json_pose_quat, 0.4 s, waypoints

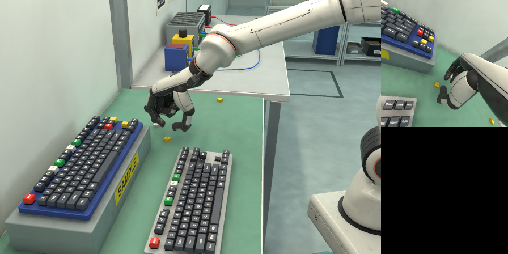R 547 -281 35, 3 -2 -100, 76 -65 4, 10, tips 24 44 155, 25 89 157, 9 62 105, -14 57 93, -30 55 85. Camera 680 687 564, -17 -86 -47, -98 20 0
{"arm": {"position": [0.547, -0.281, 0.035], "rotation": [0.016, 0.909, 0.416, 0.009], "gripper": 0.010, "thumb": [0.024, 0.044, 0.155], "index": [0.025, 0.089, 0.157], "middle": [0.009, 0.062, 0.105], "ring": [-0.014, 0.057, 0.093], "little": [-0.030, 0.055, 0.085]}}

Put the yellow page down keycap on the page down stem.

{"arm": {"position": [0.556, -0.274, 0.003], "rotation": [0.024, 0.911, 0.411, 0.010], "thumb": [0.025, 0.044, 0.155], "ring": [-0.014, 0.057, 0.094]}}
